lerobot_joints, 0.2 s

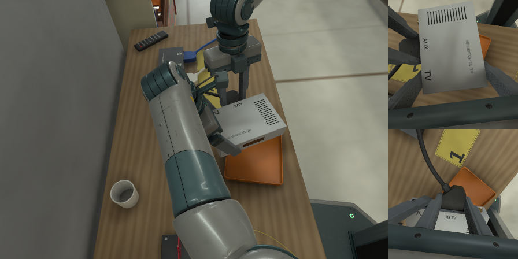R joints 116 53 -114 112 -70 78 -64, 538 -277 170, -6 12 -99, -89 -46 0, 47. L joints 94 -4 -90 63 -59 88 -85, 555 -178 160, -41 -22 -88, -47 88 0, 121. Torso joints 683. Camera 552 171 712, 13 -53 -84, -99 -12 -7
{"right_j1.pos": 115.9, "right_j2.pos": 52.6, "right_j3.pos": -113.8, "right_j4.pos": 112.0, "right_j5.pos": -69.7, "right_j6.pos": 78.1, "right_j7.pos": -63.8, "right_grip.pos": 37, "left_j1.pos": 93.5, "left_j2.pos": -3.7, "left_j3.pos": -90.4, "left_j4.pos": 63.4, "left_j5.pos": -59.0, "left_j6.pos": 88.2, "left_j7.pos": -85.3, "left_grip.pos": 94, "t1.pos": 683.0}

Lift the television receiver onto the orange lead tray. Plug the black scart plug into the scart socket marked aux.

{"right_j1.pos": 115.9, "right_j2.pos": 52.5, "right_j3.pos": -113.7, "right_j4.pos": 112.0, "right_j5.pos": -70.0, "right_j6.pos": 78.3, "right_j7.pos": -64.1, "right_grip.pos": 29, "left_j1.pos": 93.5, "left_j2.pos": -3.8, "left_j3.pos": -90.2, "left_j4.pos": 62.7, "left_j5.pos": -58.5, "left_j6.pos": 89.1, "left_j7.pos": -86.0, "left_grip.pos": 87, "t1.pos": 683.1}
